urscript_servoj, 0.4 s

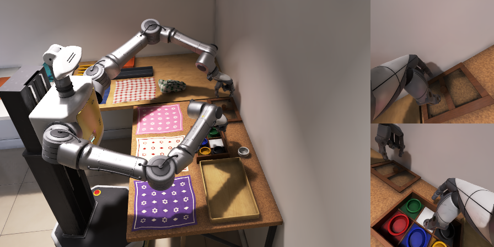R joints 76 26 -54 79 -120 66 -132, 668 127 869, -9 25 -96, 93 36 1, 41, tips 12 11 134, 17 90 136, 7 47 80, -11 43 71. L joints 99 75 -107 83 -96 47 -130, 715 396 887, -1 0 -100, -97 -25 1, 36, tips 13 -15 134, 16 -86 135, 7 -47 80, -11 -44 71. Torso joints 573. Base. Camera 641 -988 1805, -8 78 -63, 100 8 -4
servoj([1.3202, 0.4476, -0.9511, 1.3774, -2.0988, 1.1500, -2.2963]) # right
rq_move(154) # right
set_thumb([0.012, 0.011, 0.134]) # right
set_index([0.017, 0.090, 0.136]) # right
set_middle([0.007, 0.047, 0.080]) # right
set_ring([-0.011, 0.043, 0.071]) # right
servoj([1.7243, 1.3130, -1.8650, 1.4487, -1.6773, 0.8183, -2.2774]) # left
rq_move(167) # left
set_thumb([0.013, -0.015, 0.134]) # left
set_index([0.016, -0.086, 0.135]) # left
set_middle([0.007, -0.047, 0.080]) # left
set_ring([-0.011, -0.044, 0.071]) # left
set_torso([0.573])
set_base([0.000, 0.000, 0.0000])

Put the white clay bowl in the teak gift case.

servoj([1.3470, 0.4476, -0.9667, 1.3540, -2.2114, 1.2096, -2.0808]) # right
rq_move(155) # right
set_thumb([0.013, 0.011, 0.134]) # right
set_ring([-0.011, 0.044, 0.071]) # right
rq_move(166) # left
set_index([0.017, -0.087, 0.135]) # left
set_ring([-0.011, -0.043, 0.071]) # left
